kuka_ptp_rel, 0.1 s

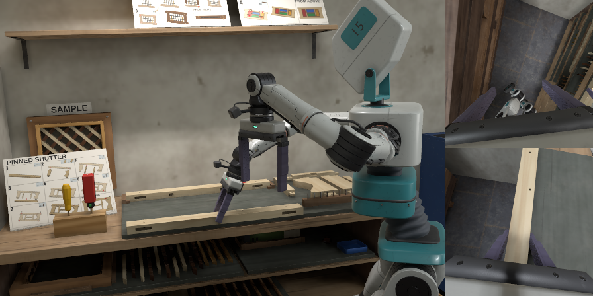R joints 92 3 -118 58 -82 45 22, 641 26 40, 34 24 -91, 57 -82 0, 54. L joints 148 81 -117 111 -71 115 -86, 331 419 306, 0 0 -100, 88 -47 0, 128. Torso joints 337. Base. Camera -14 1515 620, 38 -91 -19, -92 -38 -4

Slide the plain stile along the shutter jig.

R: PTP_REL {A1 0.04, A2 0.04, A3 -0.02, A4 0.10, A5 -0.03, A6 -0.02, A7 0.07}
R: GRIP(70.0)
